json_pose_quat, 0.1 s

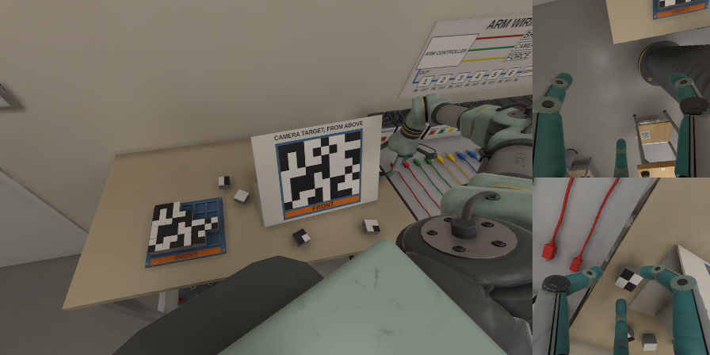R 333 -713 73, 1 2 -100, 32 95 2, 60, tips 0 -38 147, 33 19 146, -33 19 146. L 355 382 408, 0 0 -100, 0 -100 0, 142, tips 0 82 147, 71 -41 147, -71 -41 147. Base. Head -31 50. Camera 91 -42 671, 55 -33 -77, -52 -86 0
{"right": {"position": [0.333, -0.713, 0.073], "rotation": [0.004, 0.162, 0.987, 0.009], "gripper": 0.060, "thumb": [0.000, -0.038, 0.147], "index": [0.033, 0.019, 0.146], "middle": [-0.033, 0.019, 0.146]}, "left": {"position": [0.355, 0.382, 0.408], "rotation": [0.000, -1.000, 0.000, 0.001], "gripper": 0.142, "thumb": [0.000, 0.082, 0.147], "index": [0.071, -0.041, 0.147], "middle": [-0.071, -0.041, 0.147]}, "base": [0.000, 0.000, 0.000], "head": [-0.542, 0.874]}

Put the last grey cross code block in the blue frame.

{"right": {"position": [0.342, -0.712, 0.068], "rotation": [0.001, 0.169, 0.986, 0.001], "gripper": 0.061}, "left": {"position": [0.354, 0.382, 0.408], "rotation": [-0.001, -1.000, 0.000, 0.001]}}
